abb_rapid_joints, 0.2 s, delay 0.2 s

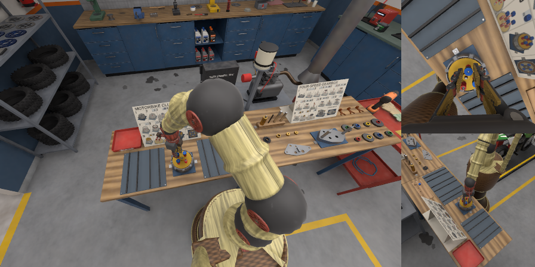R joints -29 9 38 100 1 33 147, 464 242 118, 0 1 -100, 88 -48 0, 27. Torso joints 321. Base. Camera 47 181 925, 55 -11 -83, -20 -98 0
MoveAbsJ [-28.9,9.2,37.7,99.7,0.6,32.7,147.2], vmax, fine, tool0;
g_MoveTo 27.2;
Set_torso [321.3];
Set_base [0.0,0.0,0.0];

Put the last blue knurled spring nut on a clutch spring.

MoveAbsJ [-23.9,6.8,36.1,100.6,0.0,36.2,137.0], vmax, fine, tool0;
